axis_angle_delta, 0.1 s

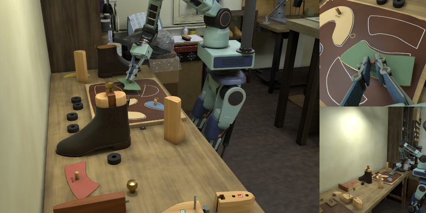R 486 44 80, 43 50 -75, 76 -65 0, 13. Base. Camera 566 1645 658, -13 -90 -42, -99 14 0

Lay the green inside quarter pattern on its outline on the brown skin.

position: 0.1 0.2 -0.2; gripper: 0.0
base: 0.0 0.0 0.0
